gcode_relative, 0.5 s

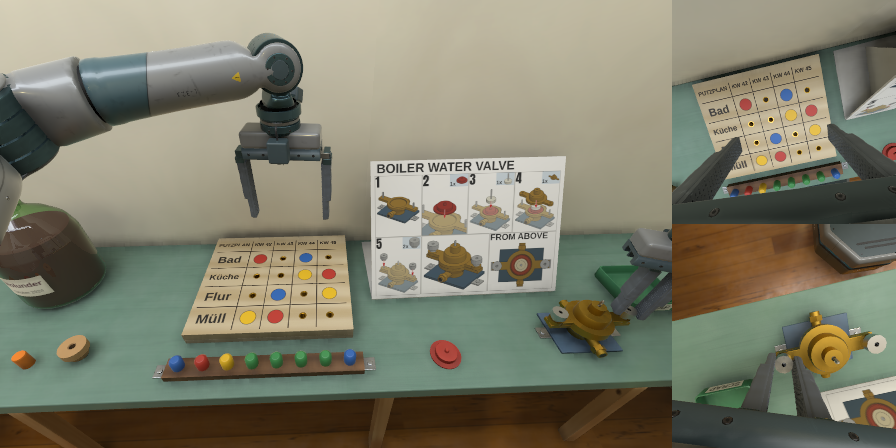R 522 -535 75, 0 0 -100, 28 96 0, 25. L 624 114 209, 0 0 -100, 0 -100 0, 128. Base. Camera 140 2 564, 78 4 -62, 4 -100 0

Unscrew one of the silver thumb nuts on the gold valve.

T1 G91 G1 X0.0 Y-0.4 Z0.0 A0.2 B0.2 C-21.4 S40.2
T2 G91 G1 X0.4 Y0.0 Z-0.3
